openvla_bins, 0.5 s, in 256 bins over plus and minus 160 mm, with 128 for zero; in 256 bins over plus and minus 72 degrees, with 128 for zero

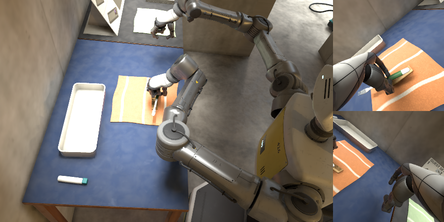R -20 -356 1274, -10 59 80, -99 0 -13, 20, tips 16 25 122, 17 77 123, 7 47 80, -11 44 71. L -40 -73 1188, -3 59 81, 100 5 0, 0, tips 18 -39 122, 19 -62 123, 7 -49 68, -11 -47 60. Base. Camera 980, 10 -59 -80

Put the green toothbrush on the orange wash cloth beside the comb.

128 128 128 128 128 128 50 128 128 128 128 128 128 128 128 128 128 128 128 146 103 149 128 127 127 0 128 128 128 128 128 128 128 128 128 128 128 128 128 128 128
